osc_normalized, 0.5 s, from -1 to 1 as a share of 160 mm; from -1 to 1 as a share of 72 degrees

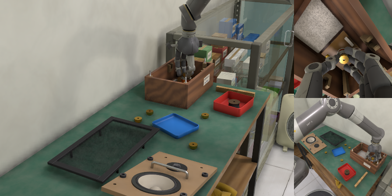R 600 -401 76, 3 -4 -100, 46 -89 5, 23, tips 0 -21 175, 30 13 176, 0 25 179, -30 14 176. Base. Camera 379 1218 683, 22 -88 -41, -97 -24 -1

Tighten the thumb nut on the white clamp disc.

[0.009, -0.004, -0.002, 0.000, 0.000, -0.775, 0.89, 0.000, -0.030, 0.010, 0.000, 0.019, 0.005, 0.000, 0.025, 0.010, 0.000, 0.009, -0.001, 0.000, 0.000, 0.000]
